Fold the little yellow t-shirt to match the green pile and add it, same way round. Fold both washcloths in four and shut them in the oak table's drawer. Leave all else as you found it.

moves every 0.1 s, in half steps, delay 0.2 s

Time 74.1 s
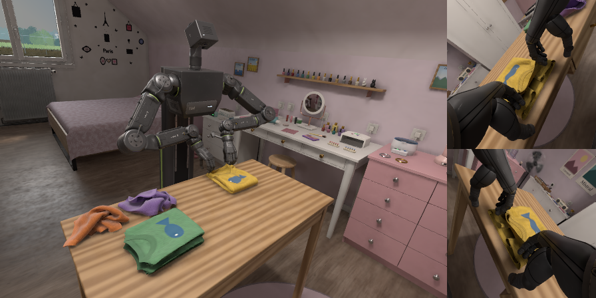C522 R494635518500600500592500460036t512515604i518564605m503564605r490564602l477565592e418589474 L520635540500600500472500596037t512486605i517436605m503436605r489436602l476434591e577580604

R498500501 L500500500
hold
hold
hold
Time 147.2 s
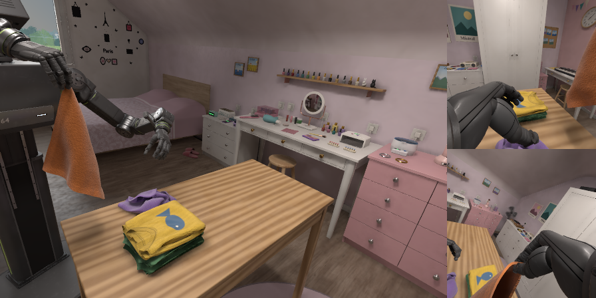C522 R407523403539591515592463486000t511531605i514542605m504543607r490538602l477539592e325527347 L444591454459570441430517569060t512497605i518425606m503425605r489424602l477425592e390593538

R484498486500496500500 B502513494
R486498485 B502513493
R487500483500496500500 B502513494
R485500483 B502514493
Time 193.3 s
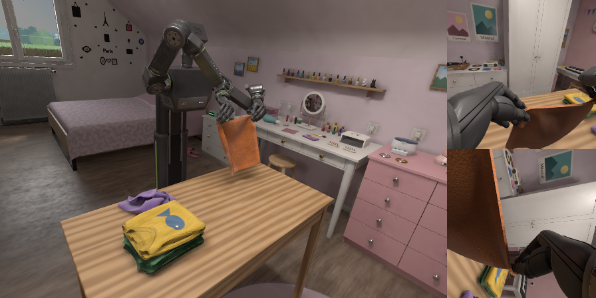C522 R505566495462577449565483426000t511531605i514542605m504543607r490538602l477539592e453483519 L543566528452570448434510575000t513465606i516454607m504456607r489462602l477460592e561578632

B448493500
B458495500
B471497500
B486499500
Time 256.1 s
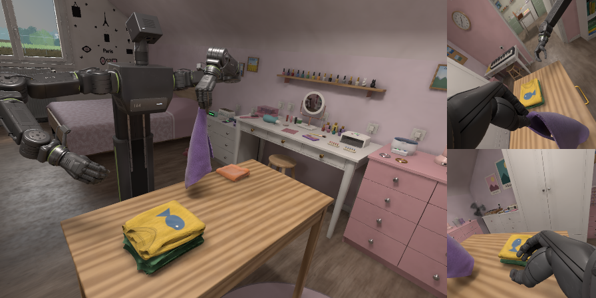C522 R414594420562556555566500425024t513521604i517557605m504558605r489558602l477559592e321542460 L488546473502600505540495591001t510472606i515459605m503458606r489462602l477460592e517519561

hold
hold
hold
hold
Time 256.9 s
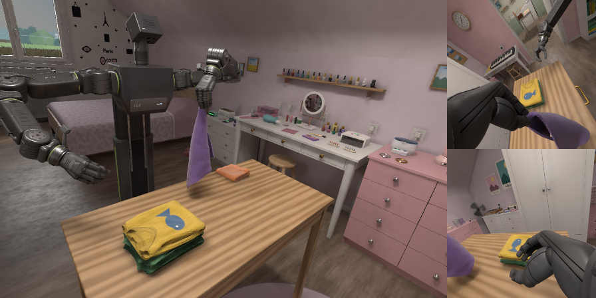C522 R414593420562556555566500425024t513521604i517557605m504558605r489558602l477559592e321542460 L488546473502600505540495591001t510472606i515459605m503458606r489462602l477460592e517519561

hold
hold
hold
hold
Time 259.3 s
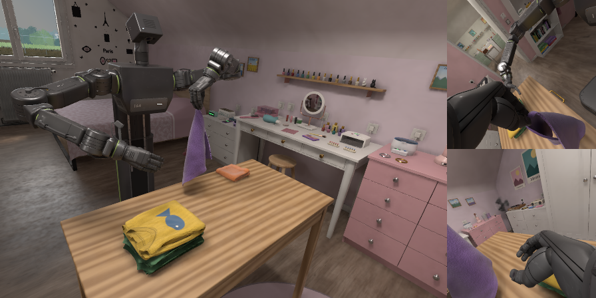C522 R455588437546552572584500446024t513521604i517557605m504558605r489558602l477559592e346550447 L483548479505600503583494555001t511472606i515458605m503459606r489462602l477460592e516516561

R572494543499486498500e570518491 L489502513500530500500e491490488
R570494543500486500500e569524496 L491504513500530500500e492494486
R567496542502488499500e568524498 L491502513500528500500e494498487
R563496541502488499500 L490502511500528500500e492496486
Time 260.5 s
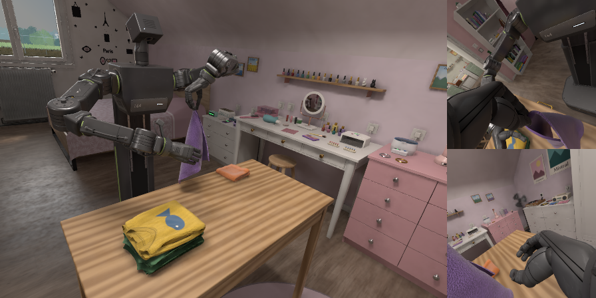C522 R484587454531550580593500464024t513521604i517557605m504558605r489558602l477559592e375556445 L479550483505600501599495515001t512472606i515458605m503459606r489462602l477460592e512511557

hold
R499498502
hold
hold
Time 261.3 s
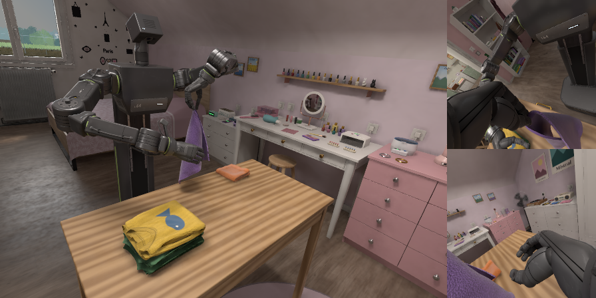C522 R486587456531550581594500465024t513521604i517557605m504558605r489558602l477559592e379556446 L479549484505600501599495511001t512472606i515458605m503459606r489462602l477460592e511509556

hold
hold
hold
hold
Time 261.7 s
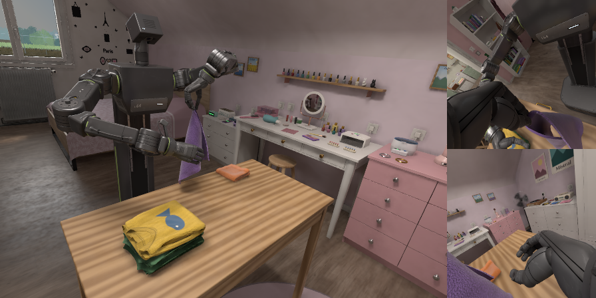C522 R486587456531550581594500465024t513521604i517557605m504558605r489558602l477559592e379556446 L479550484505600501599495511001t512472606i515458605m503459606r489462602l477460592e511509556

hold
hold
hold
hold
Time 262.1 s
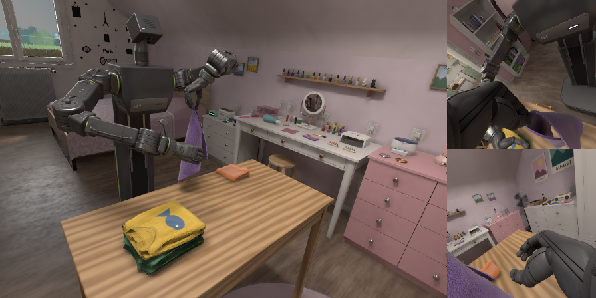C522 R486587456531550581594500465024t513521604i517557605m504558605r489558602l477559592e379556446 L479550484505600501599495511001t512472606i515458605m503459606r489462602l477460592e511509556

hold
hold
hold
hold
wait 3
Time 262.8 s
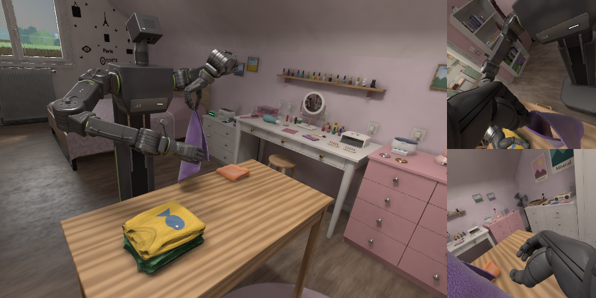C522 R486587456531550581594500465024t513521604i517557605m504558605r489558602l477559592e379556446 L479550484505600501599495511001t512472606i515458605m503459606r489462602l477460592e511509556

hold
hold
hold
hold
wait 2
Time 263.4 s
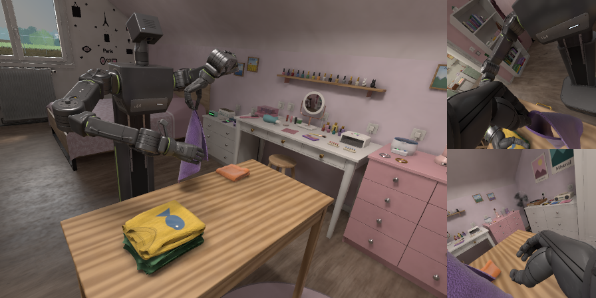C522 R486587456531550581594500465024t513521604i517557605m504558605r489558602l477559592e379556446 L479550484505600501599495511001t512472606i515458605m503459606r489462602l477460592e511509556

hold
hold
hold
hold
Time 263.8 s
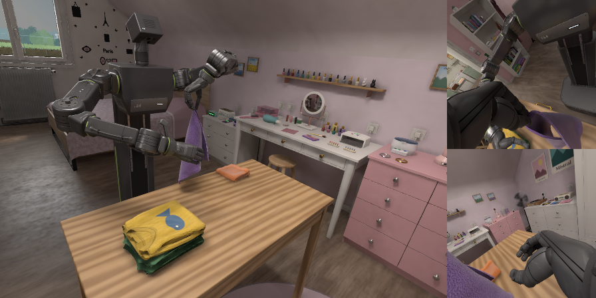C522 R486587456531550581594500465024t513521604i517557605m504558605r489558602l477559592e379556446 L479550484505600501599495511001t512472606i515458605m503459606r489462602l477460592e511509556

hold
L499496502
L499492502499502498500e493488496
L499486502e489480497
L499482502499504498500e484472496
L499480502499504498500e480466495
L497476503499504498500e476462496
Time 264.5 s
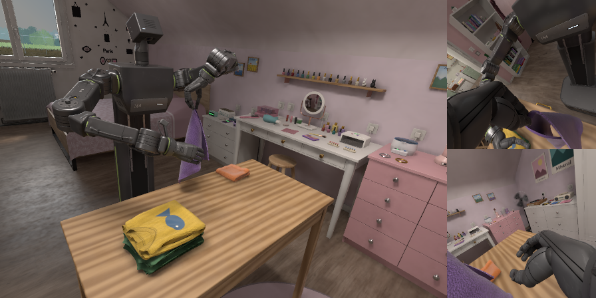C522 R486587456531550581594500465024t513521604i517557605m504558605r489558602l477559592e379556446 L479549484506600501599494511001t512472606i515458605m503459606r489462602l477460592e510508556

R499498502 L499476502501504498500e474462495
L499476504501504498500e472460495
L499476504501504496500e469458494
L499478502499504496500e468458496
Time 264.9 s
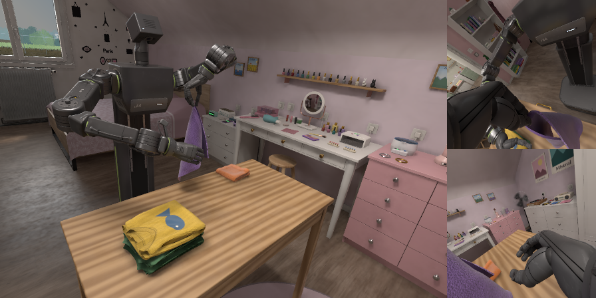C522 R486587456531550581594500465024t513521604i517557605m504558605r489558602l477559592e379556446 L479546484507600500599493509001t512472606i515458605m503459606r489462602l477460592e507502556

L499480502e468462496
L499482502e472470495
Le480480495
hold
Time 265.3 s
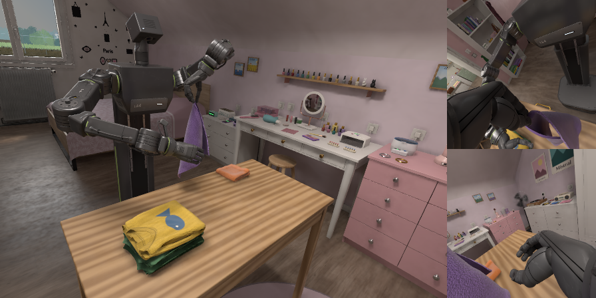C522 R486587456531550581594500465024t513521604i517557605m504558605r489558602l477559592e379556446 L479542484509600500599491507001t512472606i515458605m503459606r489462602l477460592e502495556

hold
hold
hold
hold
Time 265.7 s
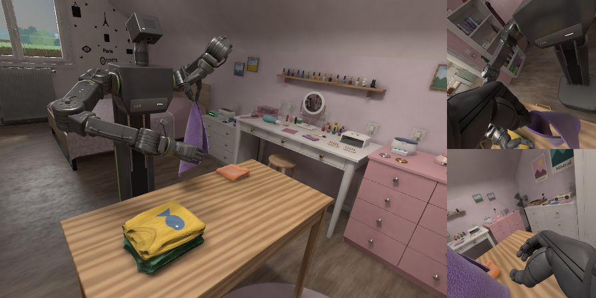C522 R486587456531550581594500465024t513521604i517557605m504558605r489558602l477559592e379556446 L479541484509600500599491506001t512472606i515458605m503459606r489462602l477460592e500492556

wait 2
R506498507498494501500
R515500510498490501500
R526500514496484501500
R532502518496480501500
R535502524496476501500
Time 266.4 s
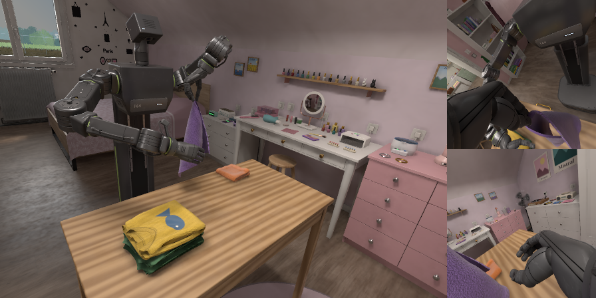C522 R487587456528551582595500468024t513521604i517557605m504558605r489558602l477559592e380556446 L479541484509600500599491506001t512472606i515458605m503459606r489462602l477460592e500492556

R535504530494474502500
R534506534494474500500
R531506539494474500500
R527508545494474500500
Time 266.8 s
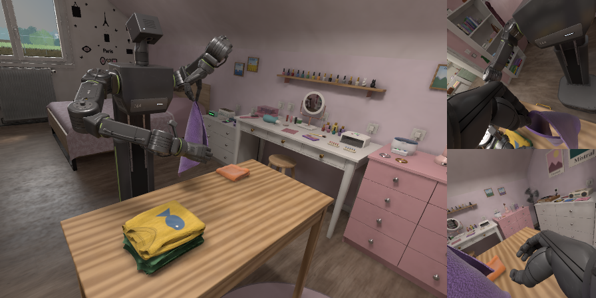C522 R492588459517553583598500480024t513521604i517557605m504558605r489558602l477559592e390557448 L479541484509600500599491506001t512472606i515458605m503459606r489462602l477460592e500492556

R523510548494474502500
R520512551496476501500
R516512552496476501500
R512512551496478499500e544498523
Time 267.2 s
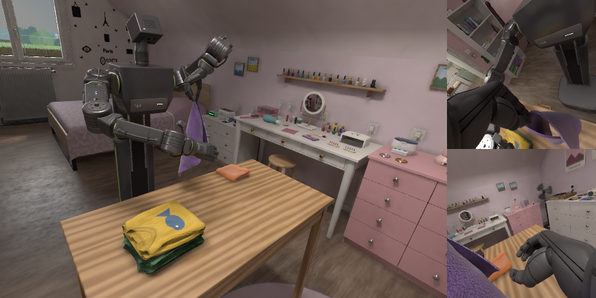C522 R497589466505555583600500494024t513521604i517557605m504558605r489558602l477559592e399558452 L479541484509600500599491506001t512472606i515458605m503459606r489462602l477460592e500492556

R507512548496480499500
R504510545498484499500
R502508539498486501500
R499504527
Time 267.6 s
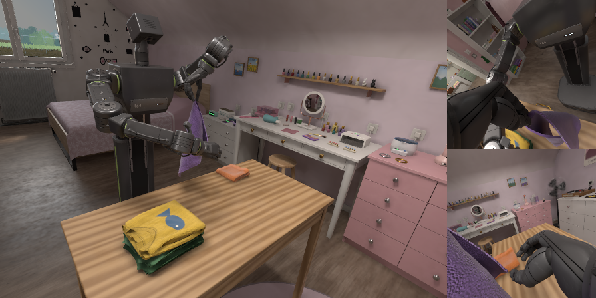C522 R499592473495557582600500506024t513521604i517557605m504558605r489558602l477559592e406558455 L479541484509600500599491506001t512472606i515458605m503459606r489462602l477460592e500492556

hold
R498500507
hold
hold
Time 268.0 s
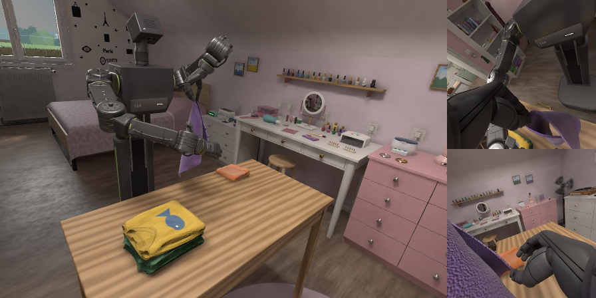C522 R499593477491557581599500511024t513521604i517557605m504558605r489558602l477559592e408558457 L479541484509600500599491506001t512472606i515458605m503459606r489462602l477460592e500492556

R496500509
R495500518
R490502525
R488504532
R489506534
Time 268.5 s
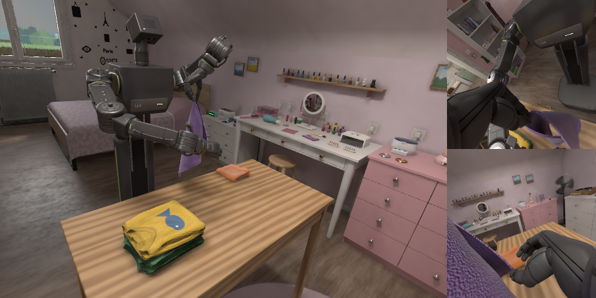C522 R499593479491557581599500511024t513521604i517557605m504558605r489558602l477559592e408558457 L479541484509600500599491506001t512472606i515458605m503459606r489462602l477460592e500492556

R487506537
R488504532
R491504527
R493502519
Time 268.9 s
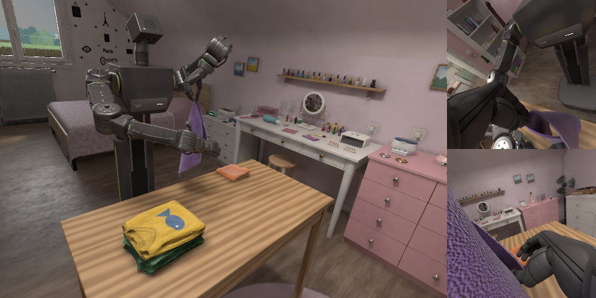C522 R497594484491557581599500511024t513521604i517557605m504558605r489558602l477559592e406559455 L479541484509600500599491506001t512472606i515458605m503459606r489462602l477460592e500492556

hold
hold
hold
hold
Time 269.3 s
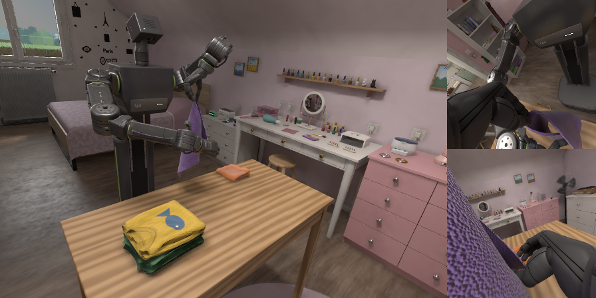C522 R496594486491557581599500511024t513521604i517557605m504558605r489558602l477559592e404560455 L479541484509600500599491506001t512472606i515458605m503459606r489462602l477460592e500492556

hold
Rt500503500i500497500m500496500r500496500l500496500
Ri500496500m500495500l500495500
Rt500503500m500495500r500495500l500495500
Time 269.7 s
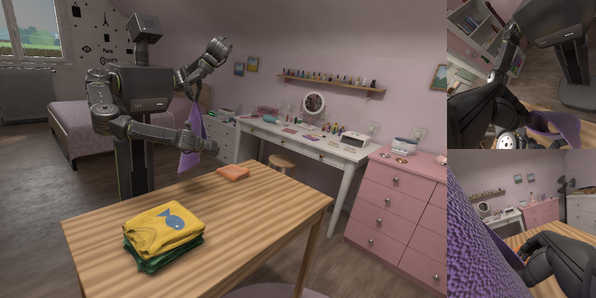C522 R496594486491557581599500511024t513521604i517557605m504558605r489558602l477559592e404560455 L479541484509600500599491506001t512472606i515458605m503459606r489462602l477460592e500492556

Rt500503500i500496500m500495500r500495500l500495500
Ri500496500m500495500r500495500l500495500
Rt500503500i500496500m500495500r500495500l500494500
Rt500503500i500496500m500495500r500495500l500494500
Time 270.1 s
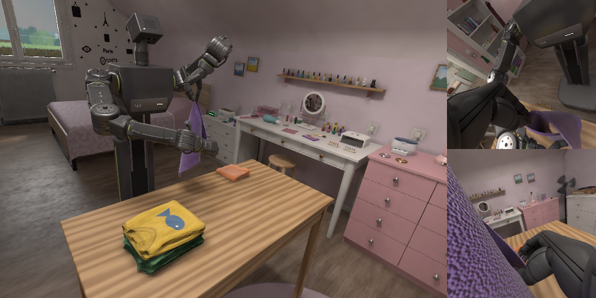C522 R496594486491557581599500511015t513525604i517552605m504552605r489552602l477553592e404560455 L479541484509600500599491506001t512472606i515458605m503459606r489462602l477460592e500492556

Rt500503500i500496500m500495500r500495500l500494500
Rt500503500i500496500m500495500r500495500l500494500
Rt500503500i500495500m500495500r500495500l500494500
Rt499504500i500495500m500495499r500495500l500495500
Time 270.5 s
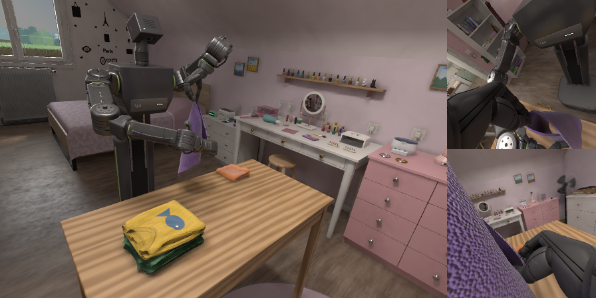C522 R496594486491557581599500511006t513528604i517548605m504546605r489546602l477546592e404560455 L479541484509600500599491506001t512472606i515458605m503459606r489462602l477460592e500492556

Ri500495500m500494500r500495500
Rt500505500i500494499r500496500
Rt500507500i500494498
Rt500508498m500497498
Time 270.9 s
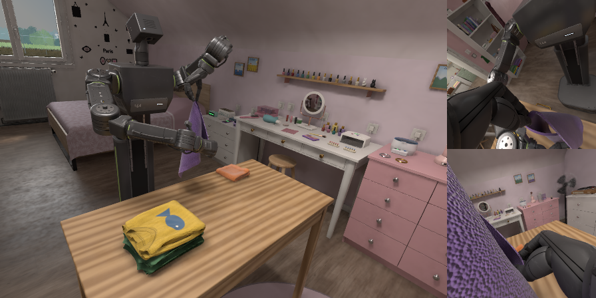C522 R496594486491557581599500511002t513528605i518544606m503541606r489540602l476540592e404560455 L479541484509600500599491506001t512472606i515458605m503459606r489462602l477460592e500492556

Rt501516495i499492497m500494496
Rt502522491i499489495m501492495
Rt502522492i499488495
hold
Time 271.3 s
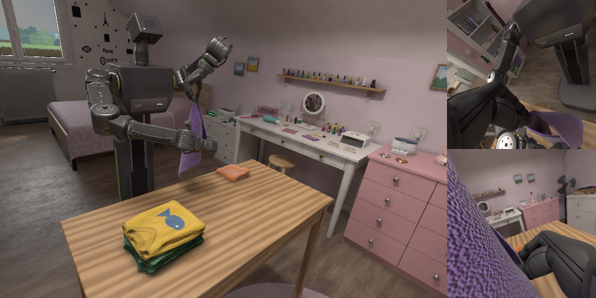C522 R496594486491557581599500511001t512529606i518543606m503541607r489539602l476540592e404560455 L479541484509600500599491506001t512472606i515458605m503459606r489462602l477460592e500492556

hold
Ri494491496m500491496
hold
hold
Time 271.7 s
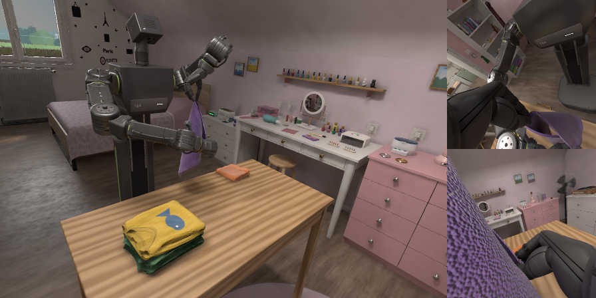C522 R496594486491557581599500511000t513529605i522540605m504542607r489539602l476540592e404560455 L479541484509600500599491506001t512472606i515458605m503459606r489462602l477460592e500492556

Ri498489495
hold
hold
hold
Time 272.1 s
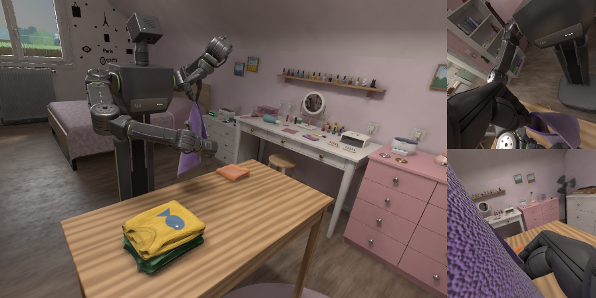C522 R496594486491557581599500511000t510529605i514542605m503542607r489539602l476540592e404560455 L479541484509600500599491506001t512472606i515458605m503459606r489462602l477460592e500492556

hold
hold
hold
hold
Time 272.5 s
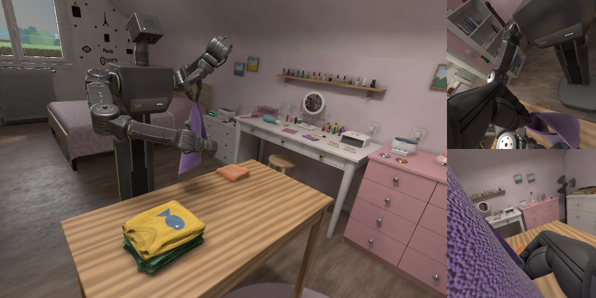C522 R496594486491557581599500511000t510529605i514542605m503542607r489539602l476540592e404560455 L479541484509600500599491506001t512472606i515458605m503459606r489462602l477460592e500492556

hold
hold
hold
hold
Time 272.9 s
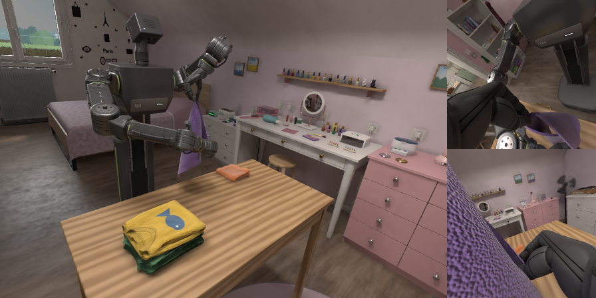C522 R496594486491557581599500511000t510529605i514542605m503542607r489539602l476540592e404560455 L479541484509600500599491506001t512472606i515458605m503459606r489462602l477460592e500492556

hold
hold
hold
hold
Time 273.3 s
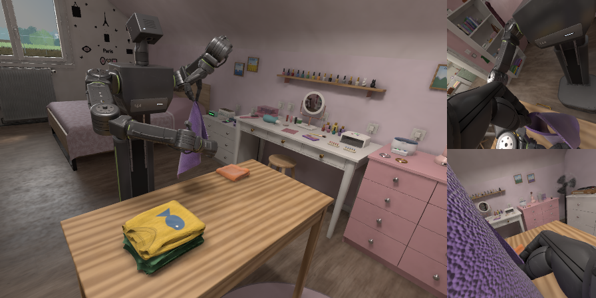C522 R496594486491557581599500511000t510529605i514542605m503542607r489539602l476540592e404560455 L479541484509600500599491506001t512472606i515458605m503459606r489462602l477460592e500492556

hold
hold
hold
hold
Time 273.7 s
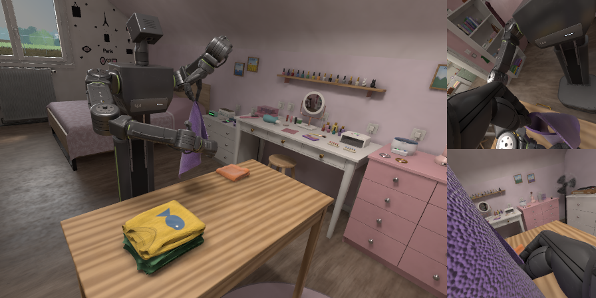C522 R496594486491557581599500511000t510529605i514542605m503542607r489539602l476540592e404560455 L479541484509600500599491506001t512472606i515458605m503459606r489462602l477460592e500492556

hold
hold
hold
hold
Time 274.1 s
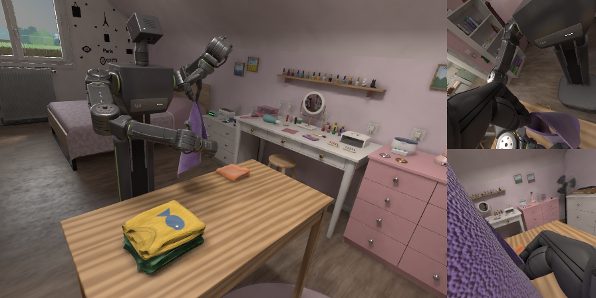C522 R496594486491557581599500511000t510529605i514542605m503542607r489539602l476540592e404560455 L479541484509600500599491506001t512472606i515458605m503459606r489462602l477460592e500492556

R498494499498502499500 L500498506500496500500
R498490494496504499500 L503496510501490502500e513506509
R497484490494508500500 L504496515501486502500e519508518
R497482488494510500500 L505494517501482502500e522510521
R496480486492512500500 L508496521501480502500e521510525
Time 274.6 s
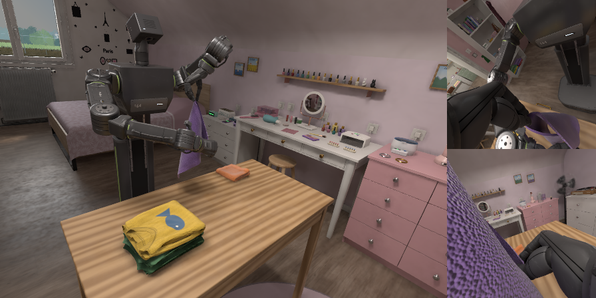C522 R496594486492558581599500510000t510529605i514542605m503542607r489539602l476540592e403560454 L479541484508600501599491508001t512472606i515458605m503459606r489462602l477460592e500492557

R494480487491512498500 L508496521503476503500e520510528
R494478485491512498500 L510496520503474503500e523514531
R491476484491514498500 L510496522503474503500e527518532
R491478484490514501500 L511496524501472504500e530520533
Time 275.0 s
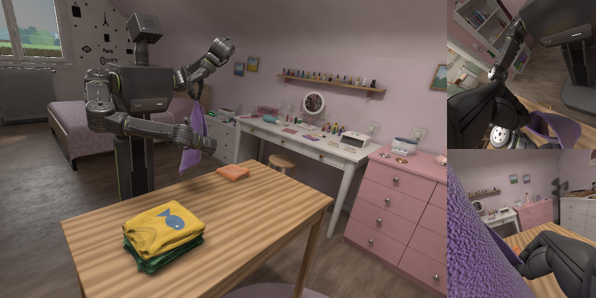C522 R496591484496561579600500505000t510529605i514542605m503542607r489539602l476540592e401557452 L480540487507600502598493518001t512472606i515458605m503459606r489462602l477460592e504493561

R489478482490516501500 L511496524501470504500e531522537
R488480485488516501500 L511496524501470504500e529522538
R485480483485516500500 L511498524501468504500
R481480484484516500500 L511498524502468506500
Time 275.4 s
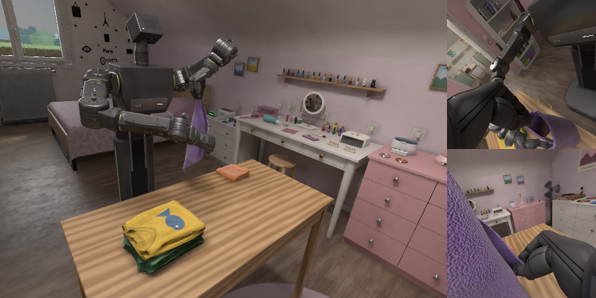C522 R495588481502565576600500497000t510529605i514542605m503542607r489539602l476540592e397552450 L482540490505600504594494533001t512472606i515458605m503459606r489462602l477460592e508496567

R477480485484518500500e469446484 L511498526503466505500
R474480486484518500500 L511498526503464505500e518514543
R470480487482518503500 L511500526502462508500
R468482488482518503500 L513502525503460510500
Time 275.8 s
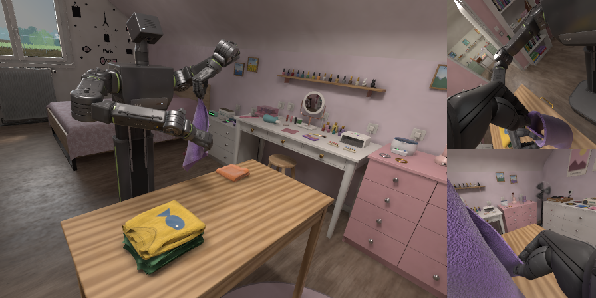C522 R493586478509571570599500488000t510529605i514542605m503542607r489539602l476540592e392546447 L484540494501600506587496549001t511472606i515458605m503459606r489462602l477460592e511498574

R468482488482520503500 L516504527503458510500e519524549
R466484490480520501500 L516506527503458510500
R464482491480520501500 L516508527503458510500
R465482493480520501500 L516508527501458510500
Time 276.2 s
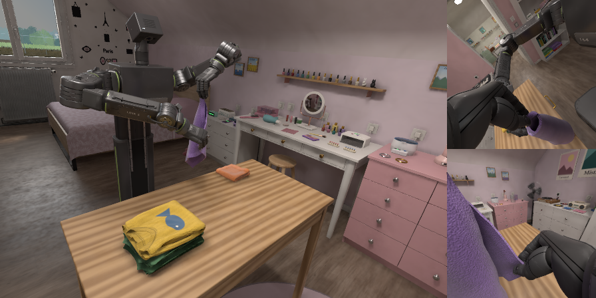C522 R489583475515578561597499478000t510529605i514542605m503542608r489539602l476540592e386535445 L486540498495600507575499566001t511472606i515458605m503459606r489462602l477460592e514500582

R463480493480520503500e485416514 L515510525501456512500
R463478493481520505500e481432513 L514512523501456512500
R464478495481520507500 L514512521503456512500
R465480495481518507500 L514514521503456510500e503516543
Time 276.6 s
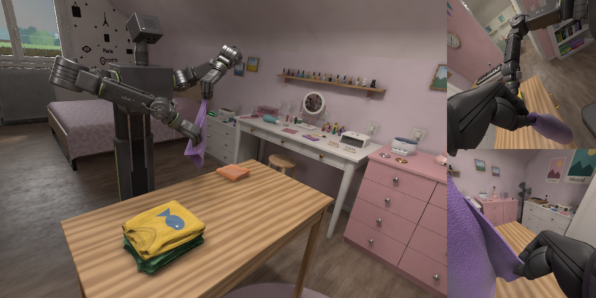C522 R484581473520584550594497467000t510529605i514542605m503542608r489539602l476540592e383521446 L489542502488599506557502582001t510472606i515458605m503458606r489462602l477460592e516503591

R465480495481518507500 L512514520503456510500
R464480495482518509500 L511516518501456512500
R464478495482520509500 L511518518498458517500
R462478498481520507500 L509520516496460518500
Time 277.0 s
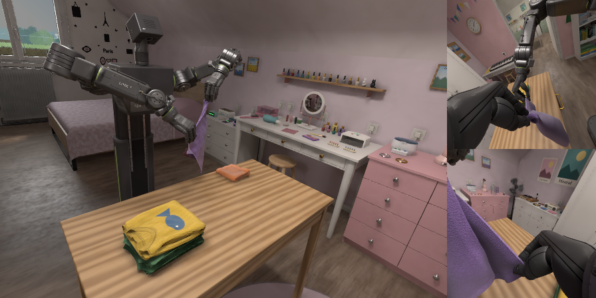C522 R478578472522589539591496458000t510529605i514542605m503542608r489539602l476540592e379513448 L491544505481598504536503593001t509472605i515458605m503458607r489462602l477460592e516505598

R462478498481518507500 L509522516495462520500
R463480502481518507500 L508522514496462518500e504530538
R465480501484518509500 L508524514497462519500
R466482505484518509500 L506526515496462518500m501507496
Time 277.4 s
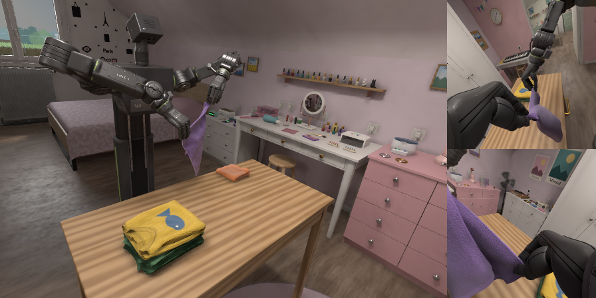C522 R473575471521594528586495449000t510529605i514542605m503542608r489539602l476540592e375510449 L493547507472596497513507599001t509471605i515458605m503457607r489462602l477460592e517508605

R469482506484516509500 L506528513496462518500e505538534
R469482508484516509500 L505528511496464518500e505538534
R472482510484516509500 L503528510496464518500e505542528
R472482512484514510500 L503526510495466518500
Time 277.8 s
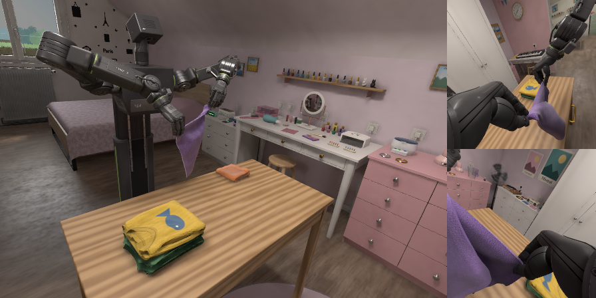C522 R468572471520597517581494441000t510529605i514542605m503542608r489539602l476540592e374506450 L494551509464592489492509599001t508471605i515458605m504456607r489462602l477460592e517513611

R474482511484514510500 L500524508494468516500
R473484514487514512500 L500524508494470516500e500534525
R474484511487512512500 L498524507492472515500
R475486513487512512500 L498524507492474515500
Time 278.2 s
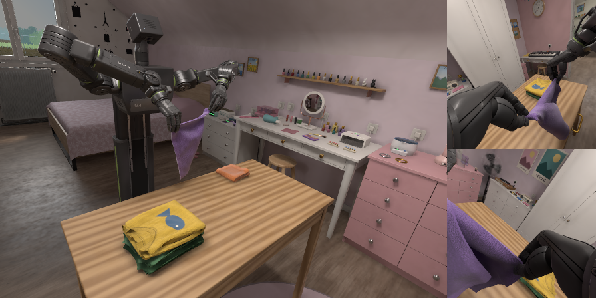C522 R464569472516599507576493435000t510529605i514542605m503542608r489539602l476540592e375501452 L495556510458588479472509596001t508471605i515458605m504456607r489462602l477460592e518519616

R476486511486512510500 L498522507491476513500
R476488511488510509500 L498522507493478512500
R476488511490510509500 L496520507493478512500
R478490510490510509500e515468525 L495520505492480510500
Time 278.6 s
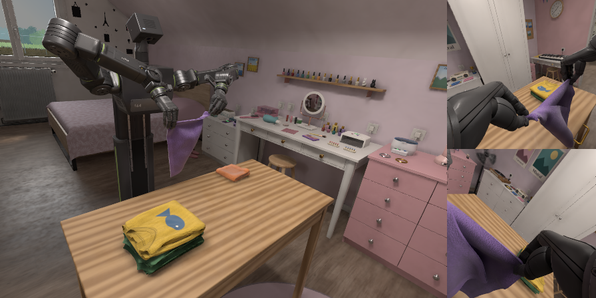C522 R460567474510600499572492431000t510529605i514542605m503542608r489539602l476540592e377497455 L495560510455584469458510590001t507470605i515458605m504456607r489462602l477460592e517524619

R480490510492510508500e516464529 L495520505492482510500e499528513
R482490509491508506500e514466527 L495518503494484510500
R484490510493506506500 L497514505494484508500
R489494507495504503500 L497510503
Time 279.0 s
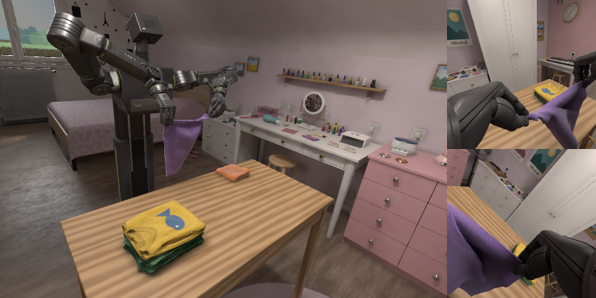C522 R456566475505600493568492427000t510529605i514542605m503542608r489539602l476540592e379492459 L494563511453579461447511584001t507470605i515458605m504456607r489462602l477460592e517527622

hold
hold
R496498499
hold
